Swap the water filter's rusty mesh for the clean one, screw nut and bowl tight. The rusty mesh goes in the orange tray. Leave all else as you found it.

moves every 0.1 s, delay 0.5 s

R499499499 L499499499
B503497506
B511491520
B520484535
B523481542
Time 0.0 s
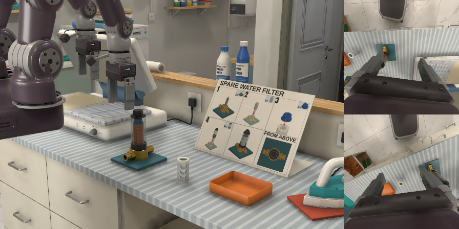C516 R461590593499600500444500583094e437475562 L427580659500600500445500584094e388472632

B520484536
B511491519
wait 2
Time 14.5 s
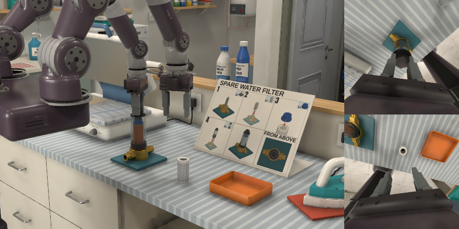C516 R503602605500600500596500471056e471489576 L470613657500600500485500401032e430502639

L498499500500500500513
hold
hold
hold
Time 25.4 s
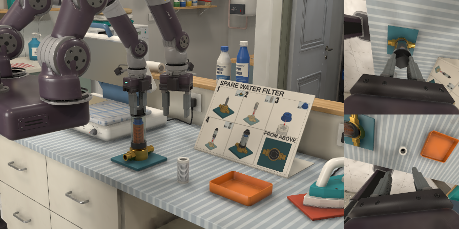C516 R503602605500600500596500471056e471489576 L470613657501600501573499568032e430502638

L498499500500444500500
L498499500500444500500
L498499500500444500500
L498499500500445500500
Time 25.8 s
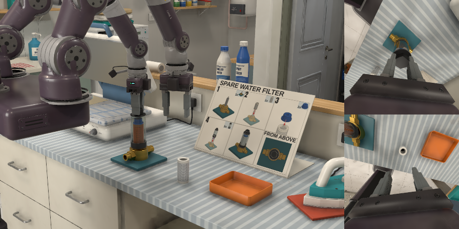C516 R503602605500600500596500471056e471489576 L470613657500600501517499599032e430502638

L498499500500445500500
L498499500500444500500
L498499500500444500500
L498498500500444500500
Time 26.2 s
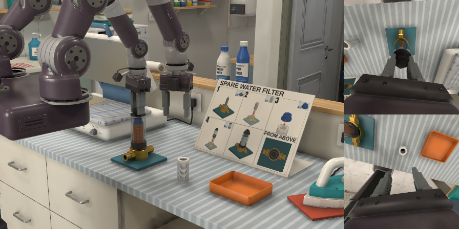C516 R503602605500600500596500471056e471489576 L470613657500600501438500578032e430502638

L498498500500444500500
L498497500500444500500
L498497500500444500500
L498497500500445500500
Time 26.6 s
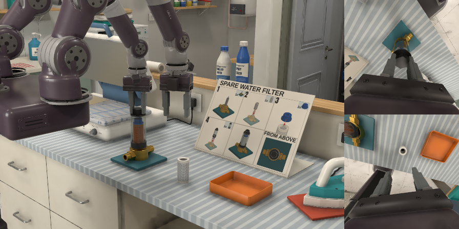C516 R503602605500600500596500471056e471489576 L470613657500600500400500496032e430502638

L498496500500445500500
L498497500501444500500
L498498500501448501500
L499498499500468501500
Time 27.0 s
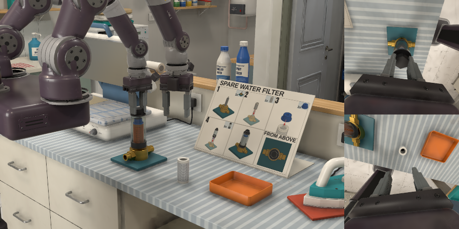C516 R503602605500600500596500471056e471489576 L470613657501600500428500430032e429502638

L499498500500488501500
L498499500
hold
L498496499
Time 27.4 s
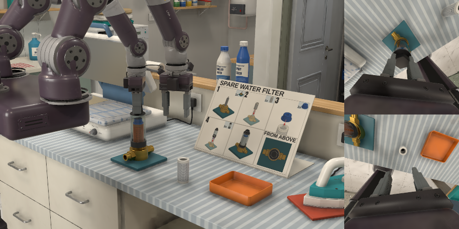C516 R503602605500600500596500471056e471489576 L470612657501600500512500401032e429501638

L498483499
L499468499
L499455500
L499448500
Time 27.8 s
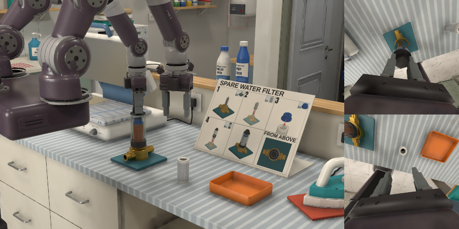C516 R503602605500600500596500471056e471489576 L470612657501600500523500403032e429501638

L499448500
R497500502 L497456500
R489503515500497500500 L490471505
R480506530500493500500 L480485511
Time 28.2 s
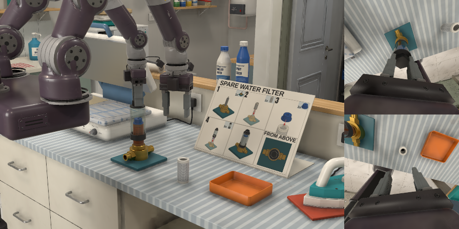C516 R503602606500600500596500471056e471489576 L470603657500600501522500403032e426497637

R473507539501490500500 L467493520
R469508543501489500500 L455496526
R468509544500489500500 L450496527
R469509543500489500500 L449496527
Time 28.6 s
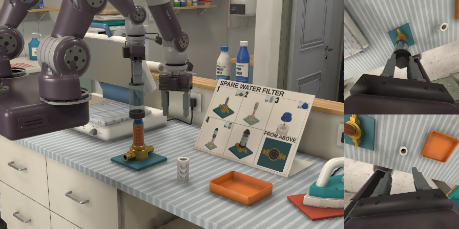C516 R501603608500600500596500472056e471490578 L468582658500600501523501403032e417485633

R470509542501489500500 L450497527
R470509542501490501500 L451497527
R470509543501490501500 L451497527
R471509542501489500500 L452497526
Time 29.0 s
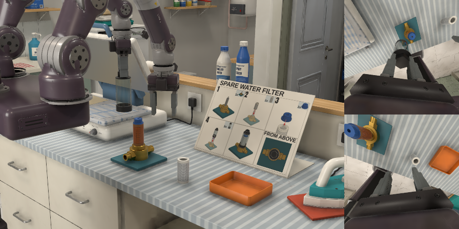C516 R489606626500600499599499487056e465495589 L451580668501600500522500403032e406480636

R474508536501491500500 L457497523
R479506528501493501500 L465497518
R488503515 L480498509
R497500504502498500500
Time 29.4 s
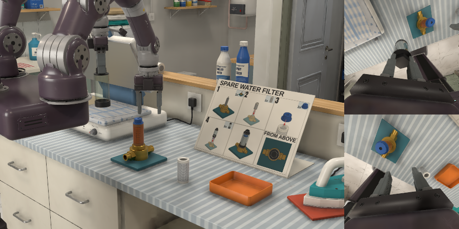C516 R478610642500600499600500501056e460500597 L433579679501600500522500403032e398477639

hold
L501498498
hold
L499499500500500499500
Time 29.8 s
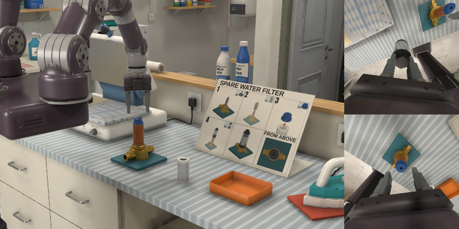C516 R468613657500600499599500513056e454509606 L416579688501600500523500403032e390476642

hold
R499498498
hold
hold
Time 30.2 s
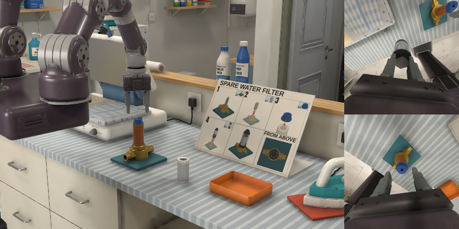C516 R468614657500600500599500514056e453509606 L416579688500600501522501403032e389476643

hold
hold
R500509499500507501485
R500518498500513501484
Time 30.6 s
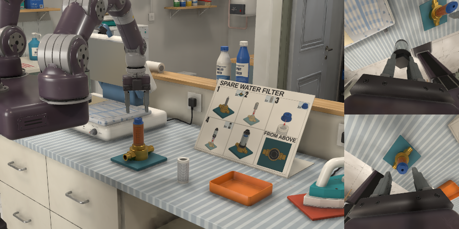C516 R468613657500600500599500514056e453509606 L416579689501600500522500403032e389476643

R501519498500509500500
R500515499501503500500
R500509498
R500504498
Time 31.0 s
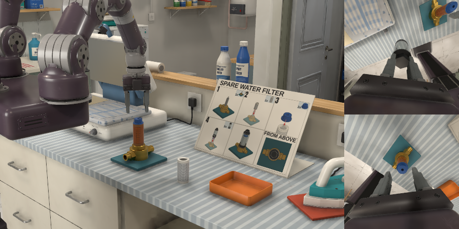C516 R468615657500600500599500510050e454510607 L416579689501600501522500403032e389476643

R499501498500500500500
hold
R500499499
R500499499500500500460
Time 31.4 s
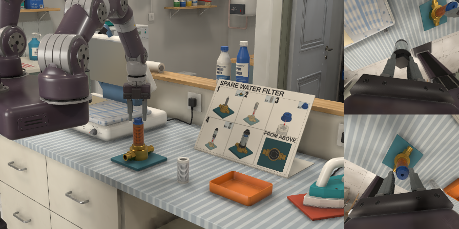C516 R468622657499600500600501502040e454515609 L416579689501600500522500403032e389476643

hold
R500499498
hold
R498499498500496500500
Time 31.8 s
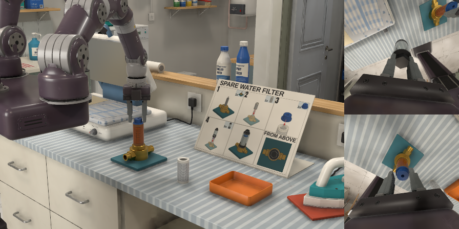C516 R468622657499600500600501502040e454515609 L416579689501600501522500403032e389476643

R498499498500477500500
R498499498500457500500
R498499498500447500500
R498499498500444500500
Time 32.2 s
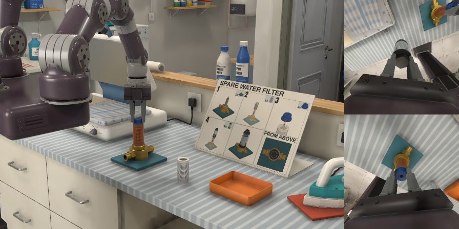C516 R468622657499600500600501502028e454516609 L416579689501600501522500403032e389476643

R498499498500444500500
R498499498500445500500
R498499498500445500500
R498499499500444500500
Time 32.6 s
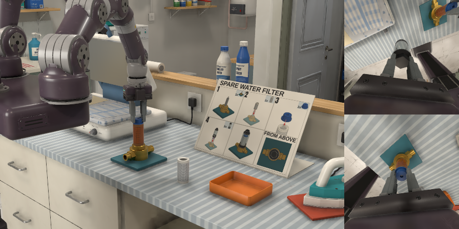C516 R468622657499600500585500552028e454515609 L416579689501600501522500403032e389476643

R498499499500444500500
R498499499500444500500
R498499499500445500500
R498499499500445500500
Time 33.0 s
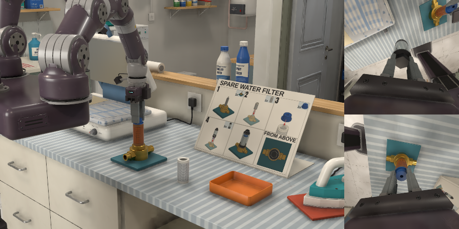C516 R468622657499600500520500598028e454515609 L416579689501600501522500403032e389476643

R498499499500444500500
R498499499501444500500
R498499499501445500500
R498499499500445500500
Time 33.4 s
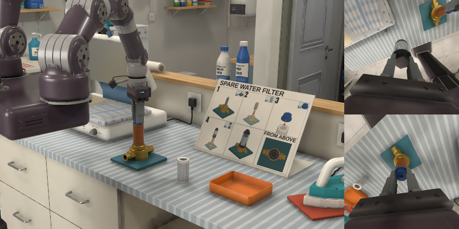C516 R468622657499600500450500586028e454516609 L416579688501600501522500403032e389476643

R498499499500444500500
R498499499501444500500
R498499499501445500500
R497499499500445500500
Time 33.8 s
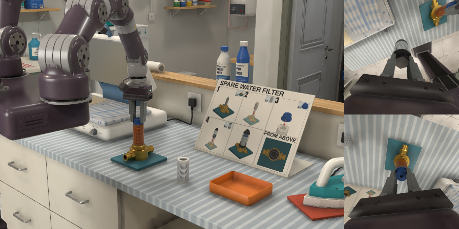C516 R468622657499600500402499522028e454516609 L416579688501600501522500403032e389476643

R497499499500444500500
R497499499501444500500
R497499499501444500500
R497499499501444500500
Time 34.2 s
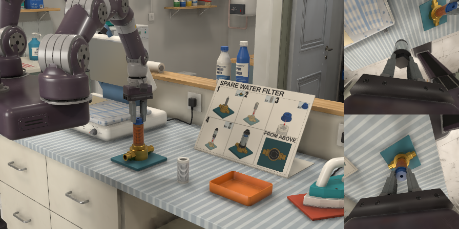C516 R468622657499600500418499443028e454516609 L416579688501600501522500403032e389476643

R497499499501445500500
R497499499501445500500
R497499499501444500500
R497499498501448500500
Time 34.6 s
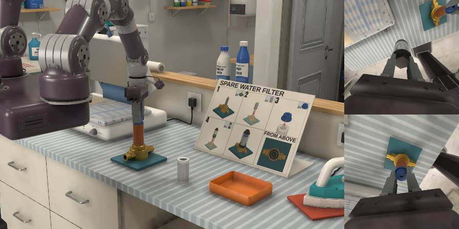C516 R468622657499600500486500401028e454516609 L416579688501600501522500403032e389476643

R497499498500467500500
hold
hold
hold
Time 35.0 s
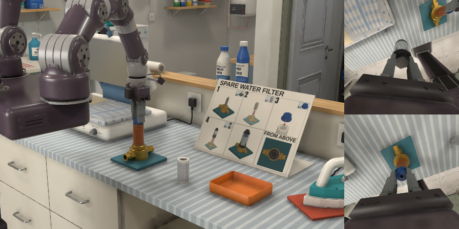C516 R468622657499600500563500422028e454516609 L416579688501600501522500403032e389476643

R497499498500499500510
R497499498500499500509
R498499499500500500500
hold
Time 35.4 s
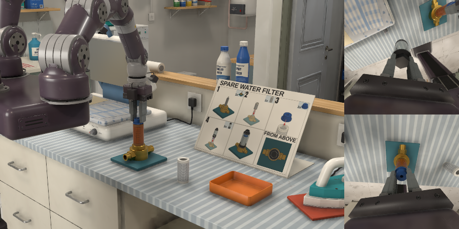C516 R468622657500600500588500452028e454516608 L416579688501600501522500403032e389476643

R501499498500513500500
R501499498500535500500
R501499498501550500500
R500499498501555500500
R499499498500556501500
